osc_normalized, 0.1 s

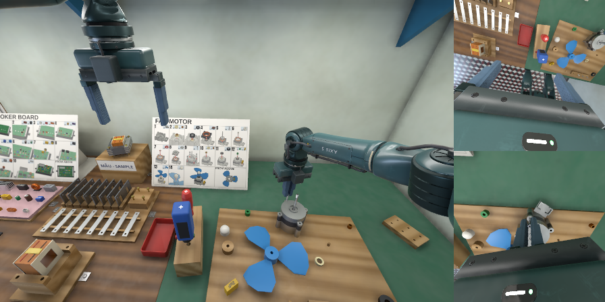R 605 -181 112, 0 -1 -100, 25 -97 1, 8. L 459 205 440, 0 0 -100, 0 -100 0, 110. Base. Camera 118 4 587, 84 4 -54, 5 -100 0

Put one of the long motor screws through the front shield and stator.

[-0.001, 0.001, -0.007, 0.000, 0.000, 0.000, 1.00, 0.000, 0.000, 0.000, 0.000, 0.000, 0.000, -1.00, 0.000, 0.000, 0.000]
